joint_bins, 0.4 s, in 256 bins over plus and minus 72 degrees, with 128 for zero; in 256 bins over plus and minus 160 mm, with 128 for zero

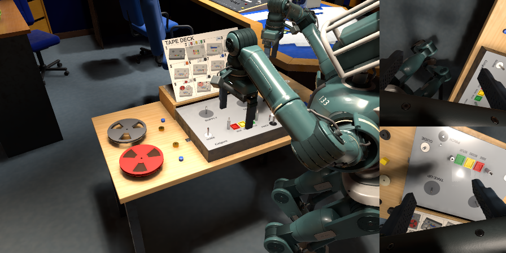R joints 132 42 -85 104 -49 111 -96, 332 -164 359, 0 0 -100, 22 98 0, 82. L joints 147 54 -109 94 -54 115 93, 369 300 374, 0 0 -100, 76 -65 0, 110. Torso joints 266. Base. Camera 244 996 838, 29 -76 -59, -94 -34 -2

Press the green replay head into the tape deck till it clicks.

128 156 117 141 118 128 153 103 128 128 128 128 128 128 128 255 129 128 128 128
